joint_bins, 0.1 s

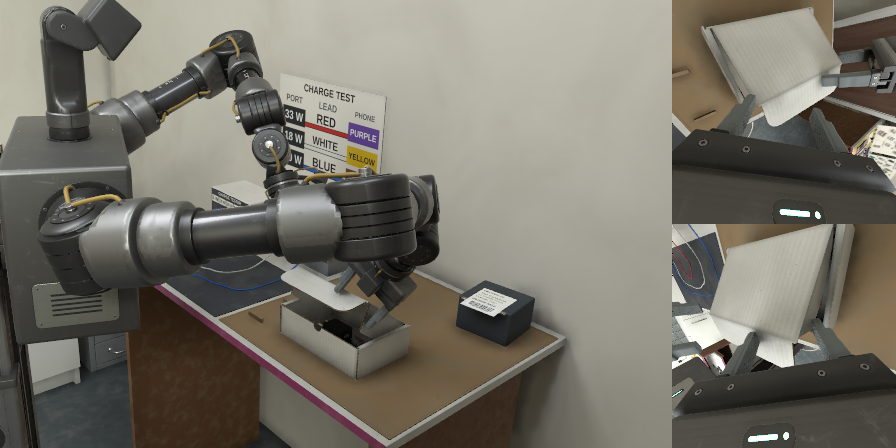R joints 108 35 -113 99 -48 38 -49, 509 -140 134, -23 52 -82, 49 -67 -56, 74. L joints 118 21 -109 125 -40 -2 13, 448 -1 184, 18 -52 -84, -11 -85 51, 77. Torso joints 700. Base. Camera 86 -1129 690, 33 88 -35, 94 -33 5

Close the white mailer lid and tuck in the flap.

128 128 128 128 128 128 128 171 129 125 128 122 129 135 113 178 128 128 128 128
